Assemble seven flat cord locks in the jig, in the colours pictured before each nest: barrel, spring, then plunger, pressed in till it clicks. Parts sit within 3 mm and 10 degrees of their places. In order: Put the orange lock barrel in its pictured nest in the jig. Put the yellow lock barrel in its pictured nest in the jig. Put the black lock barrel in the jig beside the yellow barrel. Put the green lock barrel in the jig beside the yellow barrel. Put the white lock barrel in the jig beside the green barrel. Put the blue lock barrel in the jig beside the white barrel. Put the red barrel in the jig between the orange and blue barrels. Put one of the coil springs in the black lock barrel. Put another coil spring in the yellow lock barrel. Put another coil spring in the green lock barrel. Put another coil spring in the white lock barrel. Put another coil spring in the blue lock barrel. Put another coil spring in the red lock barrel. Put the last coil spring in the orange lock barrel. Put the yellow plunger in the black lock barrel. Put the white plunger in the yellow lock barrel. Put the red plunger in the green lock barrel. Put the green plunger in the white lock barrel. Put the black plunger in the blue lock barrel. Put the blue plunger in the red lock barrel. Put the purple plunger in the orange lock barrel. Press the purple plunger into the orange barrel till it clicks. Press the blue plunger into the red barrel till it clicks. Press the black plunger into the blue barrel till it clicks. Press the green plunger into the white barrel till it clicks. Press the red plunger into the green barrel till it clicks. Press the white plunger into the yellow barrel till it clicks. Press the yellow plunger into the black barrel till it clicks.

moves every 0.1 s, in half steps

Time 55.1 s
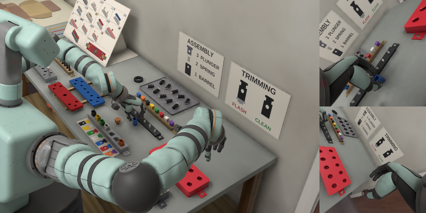C537 R544685443500600500556500583037t513514605i518565605m503564606e493630361 L483724530500600501409500458025t513480604i518442605m504442606e400662561

L497512500t500496500i500505500m500506500
L497506500t500496500m500506500
Lt500496500i500505500m500506500
L497498500t500496500i500505500m500506500
Lt500496500i500505500m500506500
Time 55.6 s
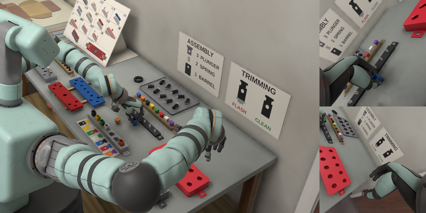C537 R544685443500600500556500583037t513514605i518565605m503564606e493630361 L483726530500600501409500458013t513475605i518449605m504450606e400664561

Li500505500
Lt500498499i500501499m500502499
L497496500t500493498i500503499m500502498
L497486500t501489497i499504498m500503498
L497470500500498500500t501487496i499506498m500504498e502476499
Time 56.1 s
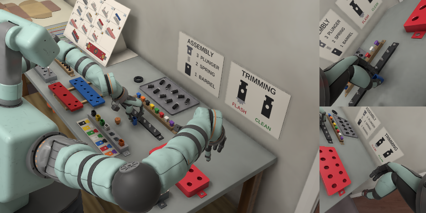C537 R544685443500600500556500583037t513514605i518565605m503564606e493630361 L483725530500600501409500458011t513474604i518450605m503451606e400663561

L488452491500496500500t501489497
L477440479500492500500i500507498m500505498
L459448461500486500500t500489497
L443462443500484500500
L435480436500484500500
